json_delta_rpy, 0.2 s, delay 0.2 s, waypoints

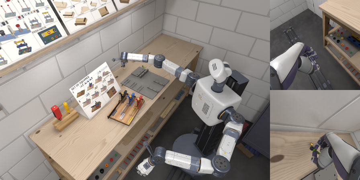R 430 -831 69, -8 2 -100, -22 -98 0, 0, tips 17 36 106, 19 54 107, 7 45 63, -10 42 56, -22 41 51. L 690 153 28, -13 -40 -91, -94 -25 24, 18, tips 15 -31 124, 21 -64 125, 4 -63 125, -12 -64 122, -27 -66 110. Base. Camera 951 637 1253, -29 -66 -70, -91 41 -1

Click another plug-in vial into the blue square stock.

{"right": {"position": {"x": 59.0, "y": 104.6, "z": 75.0}, "rotation": {"roll": -0.1, "pitch": 0.3, "yaw": 21.1}, "thumb": {"thumb_x": 0.8, "thumb_y": 5.1, "thumb_z": -2.4}, "index": {"index_x": 0.9, "index_y": -5.6, "index_z": -3.0}, "middle": {"middle_x": 0.0, "middle_y": -0.1, "middle_z": -0.8}, "ring": {"ring_x": -0.1, "ring_y": 0.1, "ring_z": -0.1}, "little": {"little_x": 0.0, "little_y": 1.0, "little_z": -0.9}}, "left": {"position": {"x": -0.1, "y": 0.4, "z": -0.1}, "thumb": {"thumb_x": 0.0, "thumb_y": -0.1, "thumb_z": 0.0}, "index": {"index_x": 0.0, "index_y": -0.8, "index_z": -0.2}, "ring": {"ring_x": 0.0, "ring_y": -0.9, "ring_z": -0.3}, "little": {"little_x": 0.0, "little_y": -0.1, "little_z": 0.0}}}
